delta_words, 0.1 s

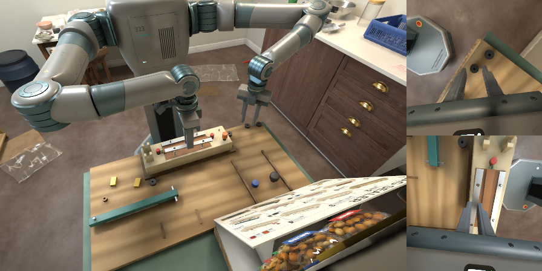R -50 566 486, 0 100 -1, -32 1 95, 15. L 205 630 673, 0 100 0, 90 0 -43, 40. Base. Camera 688, 0 73 68, 100 0 0

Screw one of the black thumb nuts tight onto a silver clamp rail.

R left 5 down 8 away 3 ccw 3 close 15 L right 0 B500500500
